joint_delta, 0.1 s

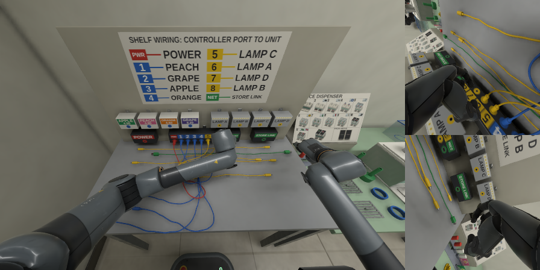R joints -21 42 7 129 9 -57 0, 481 -465 141, 26 -53 -81, 96 22 17, 16, tips 17 24 107, 26 68 109, 6 44 75, -13 41 67. L joints 47 12 -63 91 10 -71 -28, 598 -104 106, 72 36 -59, -14 91 39, 17, tips 17 -23 108, 26 -68 109, 6 -44 72, -13 -40 65. Torso joints 698. Base. Camera 132 -3 616, 71 -2 -70, -3 -100 0

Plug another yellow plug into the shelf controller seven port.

R501500499500499499500501t500499500i500500500m500500500r500500500 L446537514583434449571499t500499500i500500500m500500502r500500501 B500500500
